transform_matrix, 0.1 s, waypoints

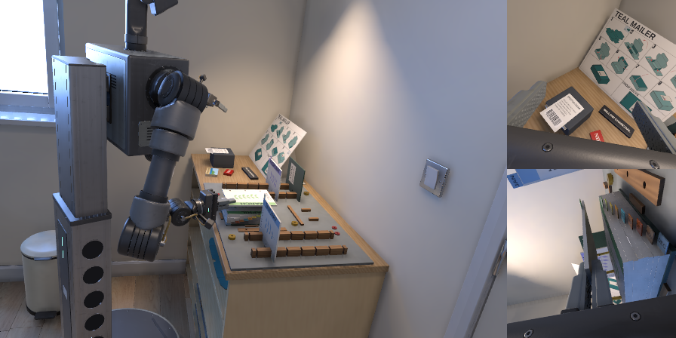R 345 -163 87, 100 -8 0, 0 0 -100, 4. L 584 342 320, 85 20 -49, 24 -97 2, 110. Base. Camera -417 -1123 652, 62 71 -33, 77 -62 12
right matrix: -0.078 0.002 0.997 0.345 -0.997 0.002 -0.078 -0.163 -0.002 -1.000 0.002 0.087; gripper: 0.004
left matrix: 0.472 0.236 0.850 0.584 0.132 -0.972 0.196 0.342 0.872 0.019 -0.490 0.320; gripper: 0.110
base: 0.000 0.000 0.000

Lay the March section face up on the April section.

right matrix: -0.077 -0.034 0.996 0.346 -0.993 -0.090 -0.079 -0.162 0.093 -0.995 -0.027 0.082; gripper: 0.000
left matrix: 0.472 0.236 0.850 0.585 0.132 -0.972 0.196 0.341 0.872 0.019 -0.489 0.321
